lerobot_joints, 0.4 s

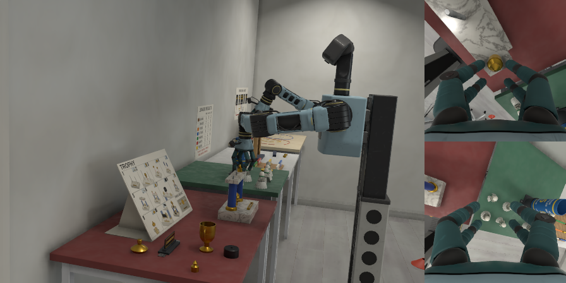R joints 49 76 -28 126 73 -99 107, 455 -346 364, 41 -11 -91, 33 -91 25, 48, tips 19 -32 131, 19 32 131, -19 33 131, -19 -33 131. L joints 78 -5 -87 68 -102 90 39, 450 -102 195, 0 0 -100, 82 -57 0, 33, tips 19 24 131, 19 -25 131, -19 -24 131, -19 24 131. Torso joints 731. Base. Camera 120 1843 587, 24 -96 -14, -97 -25 6
{"right_j1.pos": 48.9, "right_j2.pos": 76.5, "right_j3.pos": -28.5, "right_j4.pos": 125.7, "right_j5.pos": 73.4, "right_j6.pos": -98.5, "right_j7.pos": 106.9, "right_grip.pos": 43, "right_thumb_x.pos": 18.6, "right_thumb_y.pos": -32.4, "right_thumb_z.pos": 130.9, "right_index_x.pos": 18.6, "right_index_y.pos": 32.2, "right_index_z.pos": 130.9, "right_middle_x.pos": -18.6, "right_middle_y.pos": 33.3, "right_middle_z.pos": 131.4, "right_ring_x.pos": -18.6, "right_ring_y.pos": -33.1, "right_ring_z.pos": 131.3, "left_j1.pos": 78.2, "left_j2.pos": -5.3, "left_j3.pos": -86.9, "left_j4.pos": 68.5, "left_j5.pos": -102.4, "left_j6.pos": 89.6, "left_j7.pos": 38.9, "left_grip.pos": 29, "left_thumb_x.pos": 18.9, "left_thumb_y.pos": 24.3, "left_thumb_z.pos": 131.3, "left_index_x.pos": 18.6, "left_index_y.pos": -24.5, "left_index_z.pos": 130.6, "left_middle_x.pos": -18.6, "left_middle_y.pos": -23.9, "left_middle_z.pos": 130.8, "left_ring_x.pos": -18.6, "left_ring_y.pos": 24.3, "left_ring_z.pos": 131.2, "t1.pos": 731.2, "forward.pos": 0.0, "left.pos": 0.0, "turn_left.pos": 0.0}

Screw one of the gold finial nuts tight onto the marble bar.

{"right_j1.pos": 48.8, "right_j2.pos": 76.5, "right_j3.pos": -28.5, "right_j4.pos": 125.8, "right_j5.pos": 73.4, "right_j6.pos": -98.4, "right_j7.pos": 107.0, "right_grip.pos": 44, "right_thumb_x.pos": 18.6, "right_thumb_y.pos": -32.6, "right_thumb_z.pos": 130.9, "right_index_x.pos": 18.6, "right_index_y.pos": 32.5, "right_index_z.pos": 130.9, "right_middle_x.pos": -18.6, "right_middle_y.pos": 33.0, "right_middle_z.pos": 131.3, "right_ring_x.pos": -18.6, "right_ring_y.pos": -32.8, "right_ring_z.pos": 131.2, "left_j1.pos": 76.0, "left_j2.pos": -7.6, "left_j3.pos": -83.0, "left_j4.pos": 62.4, "left_j5.pos": -106.3, "left_j6.pos": 91.1, "left_j7.pos": 93.9, "left_grip.pos": 29, "left_thumb_x.pos": 18.8, "left_thumb_y.pos": 23.8, "left_thumb_z.pos": 130.7, "left_index_x.pos": 18.6, "left_index_y.pos": -24.6, "left_index_z.pos": 130.5, "left_middle_x.pos": -18.6, "left_middle_y.pos": -24.0, "left_middle_z.pos": 131.0, "left_ring_x.pos": -18.6, "left_ring_y.pos": 23.8, "left_ring_z.pos": 130.8, "t1.pos": 731.9, "forward.pos": 0.1, "left.pos": 0.1, "turn_left.pos": 0.0}
